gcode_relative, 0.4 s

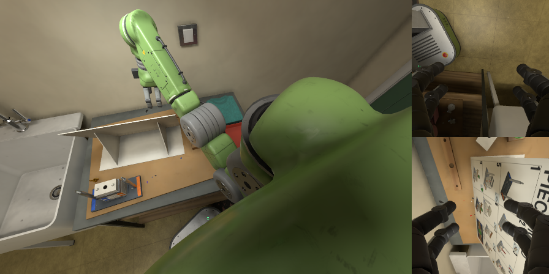R 573 -216 288, 12 6 -99, -85 51 -7, 66, tips 18 -41 146, 18 41 147, -18 41 146, -18 -41 146. L 144 434 50, 0 0 -100, 42 91 0, 101, tips 18 58 147, 18 -58 147, -18 -58 147, -18 59 147. Base. Camera 84 -47 728, 39 -37 -84, -68 -73 0

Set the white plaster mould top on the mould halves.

T1 G91 G1 X-37.0 Y-88.4 Z-61.8 A2.2 B-0.5 C-7.4 S66.4
